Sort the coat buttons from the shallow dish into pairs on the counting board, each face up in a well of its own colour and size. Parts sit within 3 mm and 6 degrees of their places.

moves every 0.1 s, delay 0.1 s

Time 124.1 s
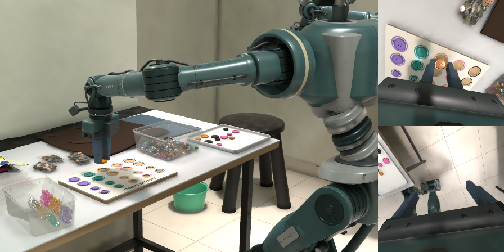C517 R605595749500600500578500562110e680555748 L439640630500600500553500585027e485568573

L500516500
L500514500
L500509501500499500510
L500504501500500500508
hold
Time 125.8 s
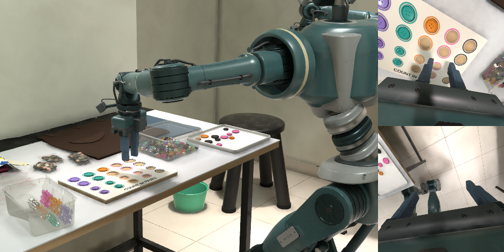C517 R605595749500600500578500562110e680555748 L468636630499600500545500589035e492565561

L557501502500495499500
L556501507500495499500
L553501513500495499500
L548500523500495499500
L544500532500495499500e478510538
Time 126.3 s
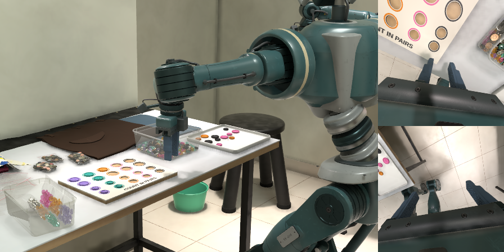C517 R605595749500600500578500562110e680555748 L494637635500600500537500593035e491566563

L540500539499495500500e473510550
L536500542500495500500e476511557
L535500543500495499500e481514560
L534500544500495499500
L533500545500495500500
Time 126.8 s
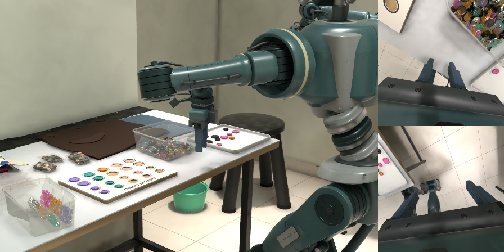C517 R605595749500600500578500562110e679555748 L516637658500600500528500596035e479573593

L531500546500495500500
L525500548500495500500
L518500551501495500500e509505558
L506500553501495500500e511501550
L495500554501495500500e511501540
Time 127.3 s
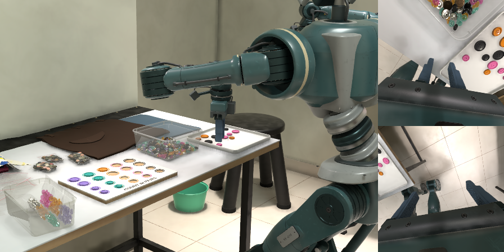C517 R605595749500600500578500562110e679555748 L527637682499600499520501598035e482577625

L486502554501496499500e511501533
L481505552501496499500e512501530
L480508547501495500500e513502528
L481508541501495501500
L485507531500496500500
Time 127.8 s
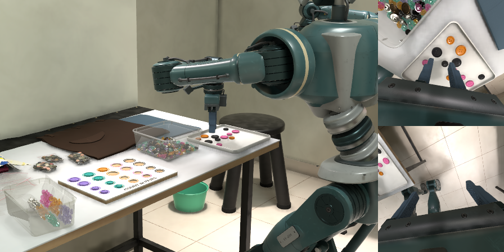C517 R605595749500600500578500562110e680555748 L519639708500600499511501599035e489578642

L489505522501498500500
L494503511501499500500
hold
hold
hold
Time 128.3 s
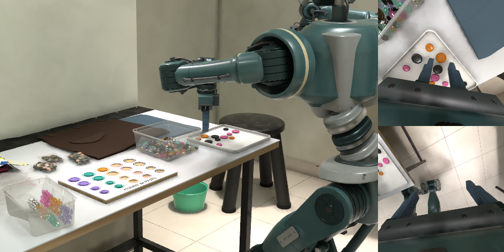C517 R605595749500600500578500562110e680555748 L516641716500600500508500600035e491579646

L499508500
L499515500
L500516500
L500511500
L500506500
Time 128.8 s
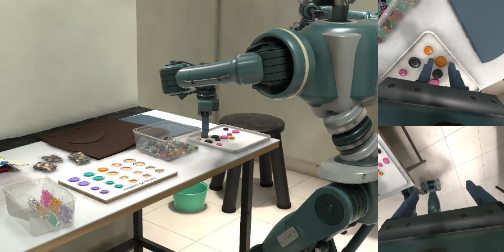C517 R605595749500600500578500562110e680555748 L516647716500600500508500600035e492582646

hold
L500500500
L500500500500500500496
hold
L500500500500500500496
L500500500500500500496
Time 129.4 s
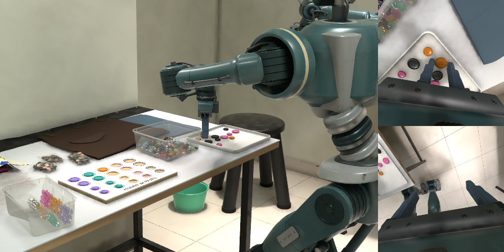C517 R605595749500600500578500562110e680555748 L516647716500600500508500600028e492582646

L500500500500500500496
hold
L500500500500500500496
hold
L500500500500500500505
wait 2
L500491500
L501483497
L506477486500501500500
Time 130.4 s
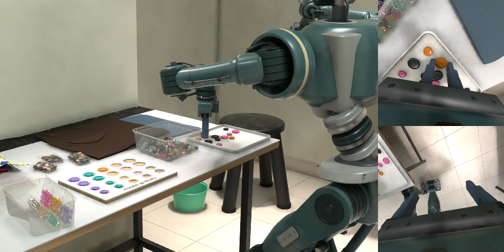C517 R605595749500600500578500562110e680555748 L516645716500600500508500600027e491581645

L512478472500503500500e487487483
L517484459500505500500
L520492451499505500500
L520498446499505500500
L517500445499505500500
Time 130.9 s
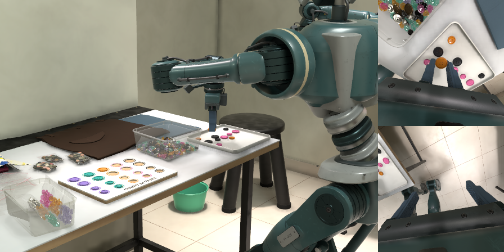C517 R605595749500600500578500562110e680555748 L523637698500600501515500599027e484578631

L509501444499505500500
L498501443499506499500e489495452
L485501446499506499500
L475501449499505500500
L469501452500505500500
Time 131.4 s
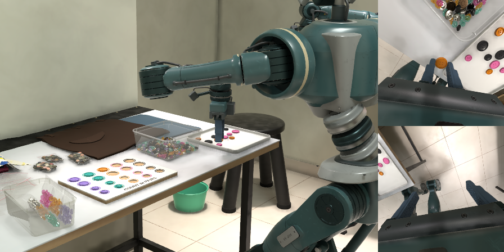C517 R605595749500600500578500562110e680555748 L521637666500600500525500597027e479575604

L466500453500505500500
L464500454500505500500
L464500456499505500500
L463500457499505500500
L460500460500506501500
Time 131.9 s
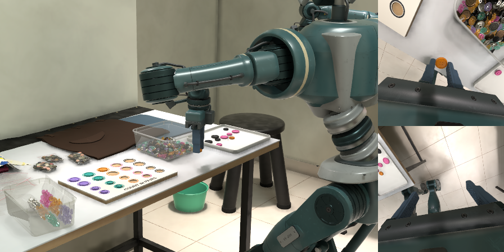C517 R605595749500600500578500562110e680555748 L504637644500600500533500594027e487568570

L455500466500506501500
L450500473500505500500
L446500481500505500500
L444500486500506501500
L444501489500506501500
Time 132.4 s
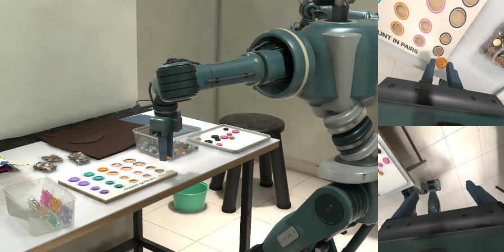C517 R605595749500600500578500562110e680555748 L476637628500600500543500590027e494564558

L445502490500505500500
L448504491500505500500
L454507492499506501500
L465507495500505501500
L476505497500503501500
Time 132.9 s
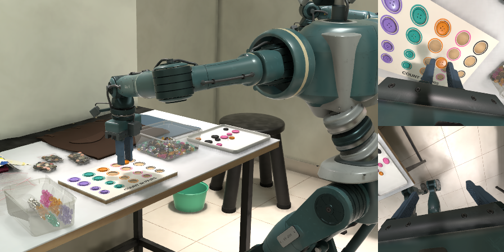C517 R605595749500600500578500562110e680555748 L452639624501600500551500586027e491566563

L488502498
hold
hold
hold
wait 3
L501500500
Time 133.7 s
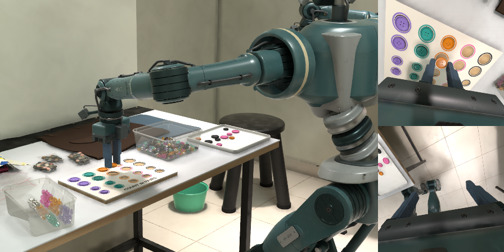C517 R605595749500600500578500562110e680555748 L448640623500600500553500585027e490567564

hold
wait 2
L500508501
L500515501
L500515500
L500511499500500500510
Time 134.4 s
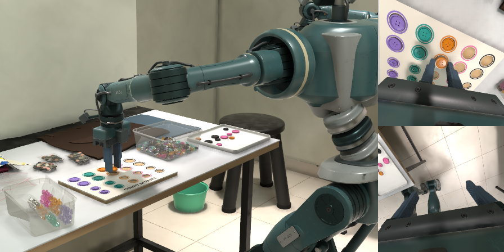C517 R605595749500600500578500562110e680555748 L448644623500600500553500585027e489567565

L500506500500500500509
hold
hold
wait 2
L500492500
L503484501
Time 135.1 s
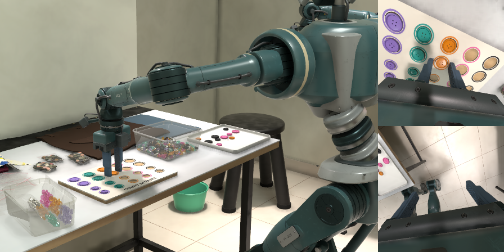C517 R605595749500600500578500562110e680555748 L448645623500600500553500585036e489568565

L515479502500501500500
L528479504500501500491
L542486507500502500500
L551495509
L555500510500502500500
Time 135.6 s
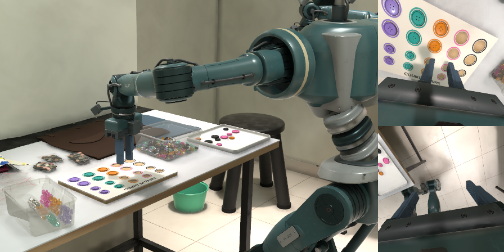C517 R605595749500600500578500562110e680555748 L465637626499600500555500584027e493565559

L555500510
L555500511500502499500
L554501514
L551501521500502499500
L547500529e480509529
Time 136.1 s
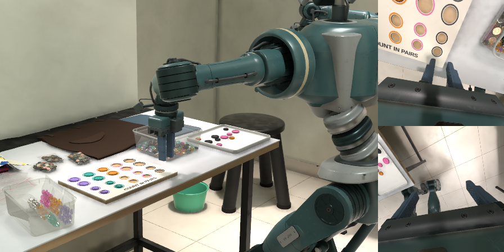C517 R605595749500600500578500562110e680555748 L490637632499600500557500582027e492566561

L542500536500502500500e475510543
L537499540500502500500
L536500542499502499500
L535500544
L534500545500502500500
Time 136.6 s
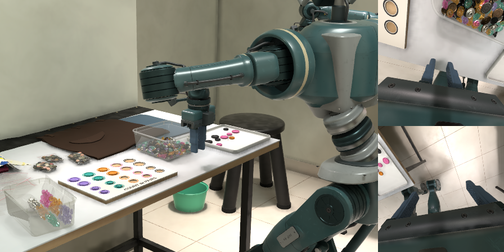C517 R605595749500600500578500562110e679555748 L513637655500600499560501580027e480572589

L533500545
L529500546501502500500e500508562
L524500549501502499500e505505559
L512500552e508502552
L498501553500502500500
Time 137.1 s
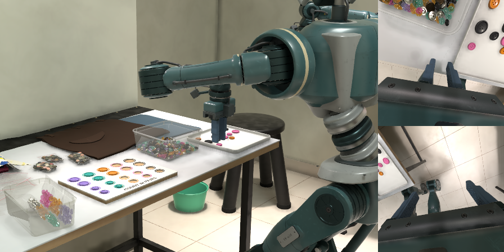C517 R605595749500600500578500562110e680555748 L527637681500600500562500578027e481576622

L483502551
L473505547501502500500
L468507541501502500500
L469508534501502500500
L475507525501502500500
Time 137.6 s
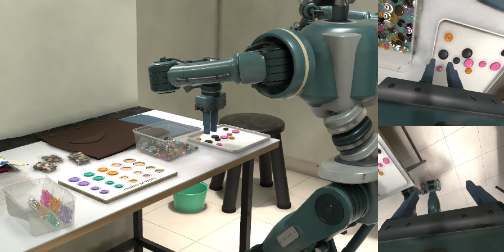C517 R605595749500600500578500562110e680555748 L516639702500600499565501576027e486578635

L482505516
L490503508
hold
hold
hold
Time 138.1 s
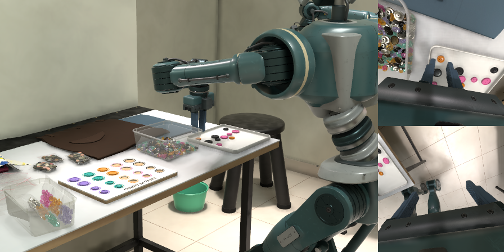C517 R605595749500600500578500562110e680555748 L510641708500600500566500575027e487578638

L500508500
L500515500e501503501
L500516500
L499510500
L500506500
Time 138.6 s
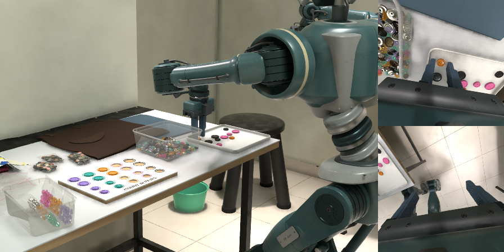C517 R605595749500600500578500562110e680555748 L509647708500600500566500575027e487580638

hold
hold
L500500500500500500496
hold
L500500500500500500496
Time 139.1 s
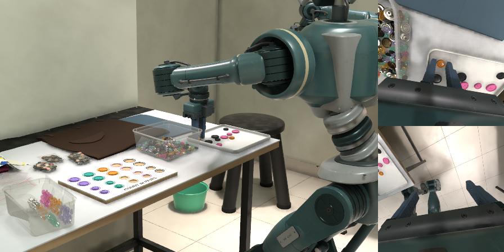C517 R605595749500600500578500562110e680555748 L510647708500600500566500575023e487580638

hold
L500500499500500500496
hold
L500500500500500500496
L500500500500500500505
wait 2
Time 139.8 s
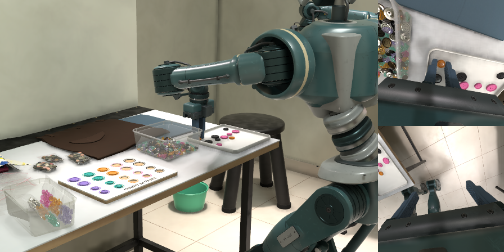C517 R605595749500600500578500562110e680555748 L510647708500600500566500575019e487580638

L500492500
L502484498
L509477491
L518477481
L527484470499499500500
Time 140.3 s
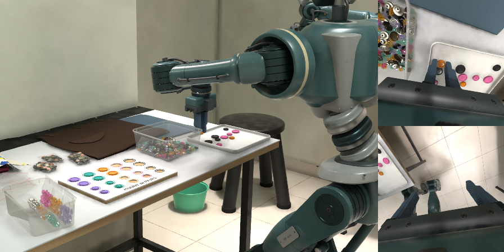C517 R605595749500600500578500562110e680555748 L515638703500600500566500576019e485577635

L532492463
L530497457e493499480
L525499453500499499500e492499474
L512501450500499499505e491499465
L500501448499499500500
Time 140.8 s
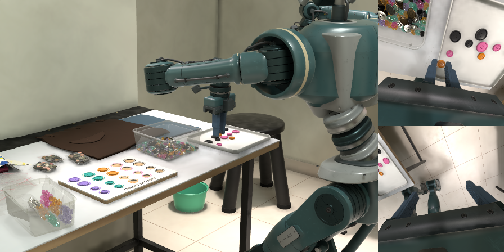C517 R605595749500600500578500562110e680555748 L526636682500600501564500576019e481576622

L486501450499499500500
L477501453
L471501455500499500500
L468500456500499500500
L467500457499499500500
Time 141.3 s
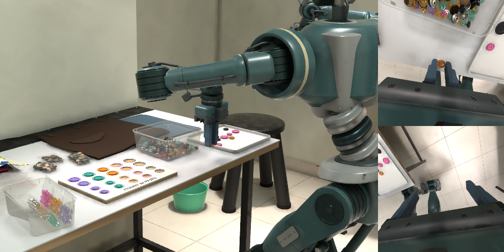C517 R605595749500600500578500562110e680555748 L515637657500600501563500577019e480573590

L466500458499499500500
L465500459500499500500
L464500461500499500500
L461500464
L458500468500499500500
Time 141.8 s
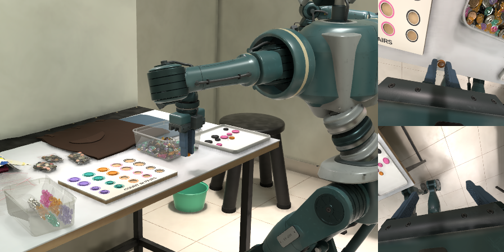C517 R605595749500600500578500562110e680555748 L496637635500600500562500578019e491566562

L454500472
L452500476500499501500
L450501478
L451502479500499501500
L455504480500499500500
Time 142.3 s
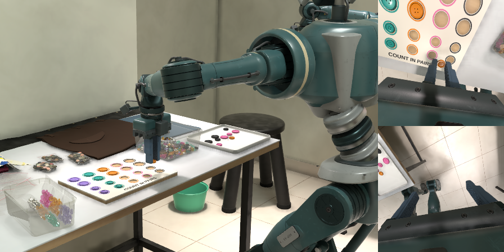C517 R605595749500600500578500562110e680555748 L471637622500600500561500580019e497563554

L460506482
L470506487500499501500
L480505492
L490502496
hold
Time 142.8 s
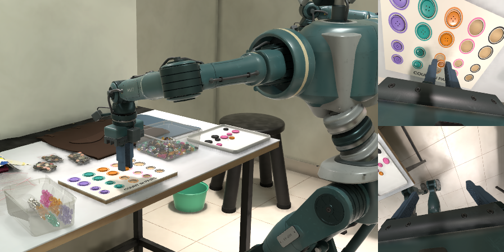C517 R605595749500600500578500562110e680555748 L456639615500600500560500580019e496563555

hold
L500500500
L500502500
L500508500
L500515500
L500515500
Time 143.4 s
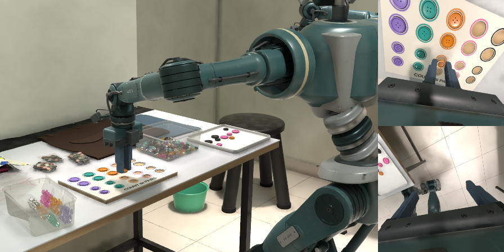C517 R605595749500600500578500562110e680555748 L456643615500600500560500580019e496564556

L500511501500500500510
L500506501500500500508
hold
hold
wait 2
L500493500
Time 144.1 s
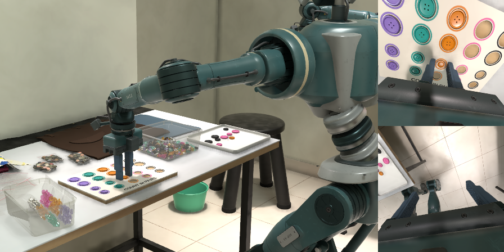C517 R605595749500600500578500562110e680555748 L456646616500600500560500580027e495564557

L503485501
L513479505
L525479511
L537485516500499500500
L545494520
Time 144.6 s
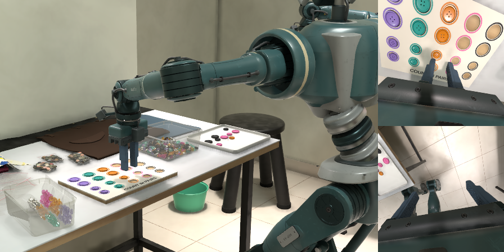C517 R605595749500600500578500562110e680555748 L464637619499600500559500581027e497562554

L549500521499499499500
L549501522
L549500524500499499500
L547500525
L544500530500499500500e480510527
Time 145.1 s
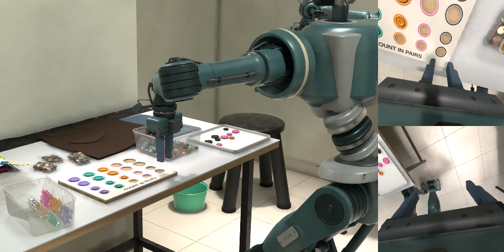C517 R605595749500600500578500562110e680555748 L489636631500600500558501582027e493565559

L541500534e476510538
L537500538500499500500e475511548
L534501540e477513554
L534500542500499499500e480512558
L533500542
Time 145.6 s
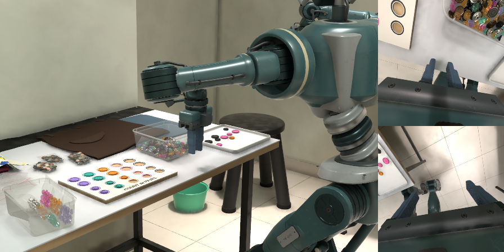C517 R605595749500600500578500562110e680555748 L509637650499600499557501582027e481571585

L532500542500499499500
L531500543
L529500545501499500500
L527500547501499500500
L522500549500499500500e511502558
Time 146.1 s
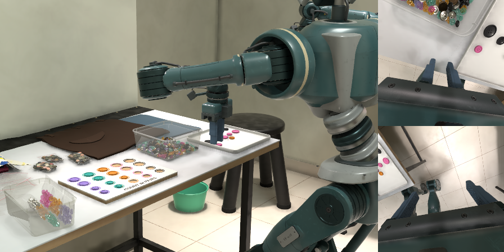C517 R605595749500600500578500562110e679555748 L526637674500600500555500583027e480577618

L519500550500499500500
L516503551
L514506550501499500500
L512508547
L511508542
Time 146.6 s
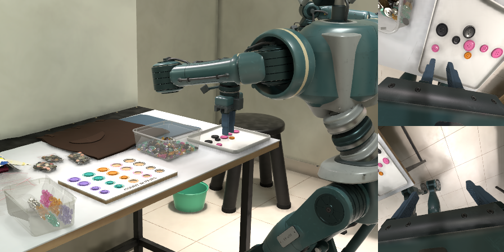C517 R605595749500600500578500562110e679555748 L535638700499600499553501585027e490579644

L509507532
L505504522501499500500
L502502511
hold
hold
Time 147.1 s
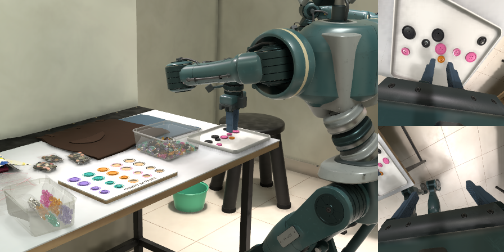C517 R605595749500600500578500562110e680555748 L538641713500600500553500585027e496581651

hold
hold
hold
L499500500
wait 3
L500508500
L500516500
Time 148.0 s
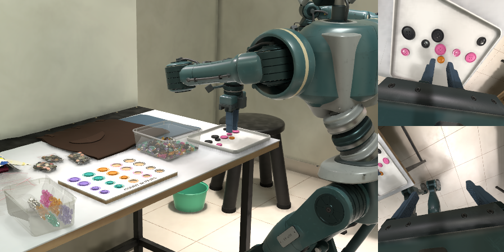C517 R605595749500600500578500562110e680555748 L538641713499600500553500585027e495581651

L501516500
L501511500
L500506500
hold
hold
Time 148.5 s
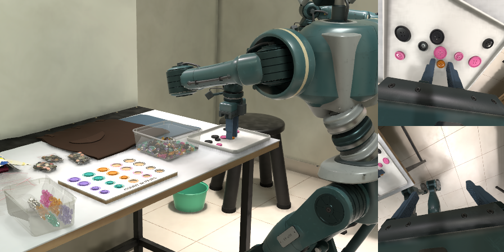C517 R605595749500600500578500562110e680555748 L538647712499600500553500585027e496584651

L500500500500500499496
hold
L500500500500500500496
L500500500500500500496
L500500500500500500496
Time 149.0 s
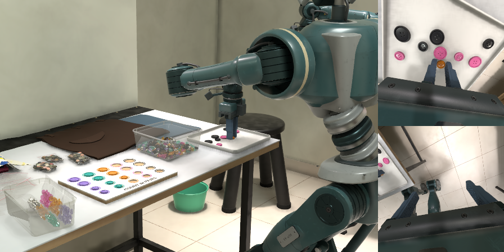C517 R605595749500600500578500562110e680555748 L538647712500600500553500585020e496584651

L500500500
L500500500500500500496
hold
L500500500500500500505
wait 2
L500492500e499492502
L499483497
L496477485
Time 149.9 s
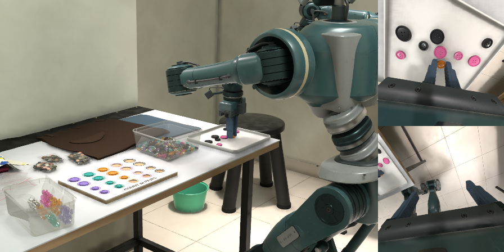C517 R605595749500600500578500562110e680555748 L538643711500600500553500585019e495581651

L492477471499501500500
L488483458
L486492449
L485498445500501500500
L483500444
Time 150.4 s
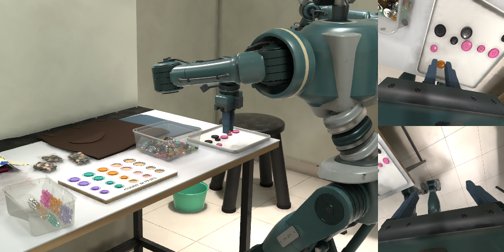C517 R605595749500600500578500562110e680555748 L532637690500600501554500584019e484578632

L480501445499501500500e484493445
L477501447499501500500
L472500450499501500500
L469500452499501500500
L467500454
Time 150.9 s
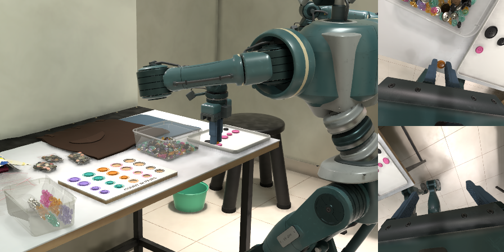C517 R605595749500600500578500562110e680555748 L519636663500600500555500583019e479574599

L466501455500501500500
L465501455500501500500
L463500455
L462499457500501500500
L460500460
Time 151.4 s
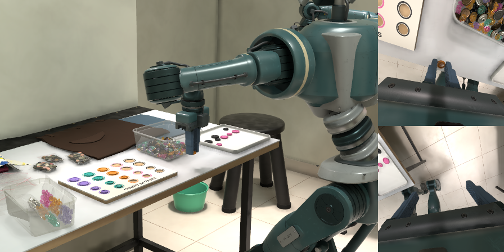C517 R605595749500600500578500562110e680555748 L500636639500600500557500582019e489567566

L458500462
L455500464499501501500
L454501466
L454502467500502501500e514496484
L457504469e510499488
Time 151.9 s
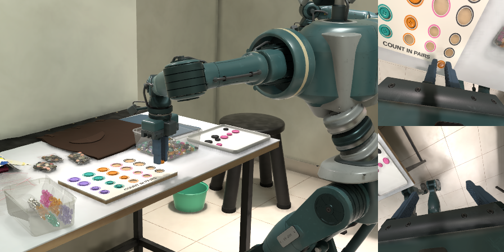C517 R605595749500600500578500562110e680555748 L476637619500600500558500581019e500562551

L462506473500501500500
L471506480
L481505486
L490502493
hold
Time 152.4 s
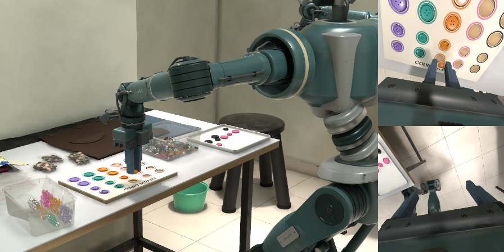C517 R605595749500600500578500562110e680555748 L463639610500600500559500581019e502562550

hold
hold
L500500500
L500502500
L500508500
L500515501
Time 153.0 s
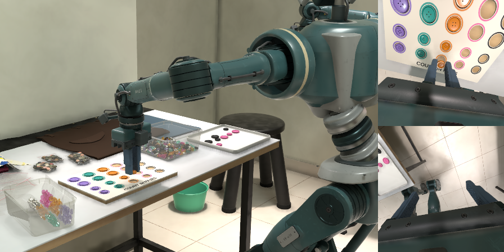C517 R605595749500600500578500562110e680555748 L463640610500600500559500581019e501562550

L500515500
L500512500500501500510
L500506500500500500508
L500502500500500500500
hold
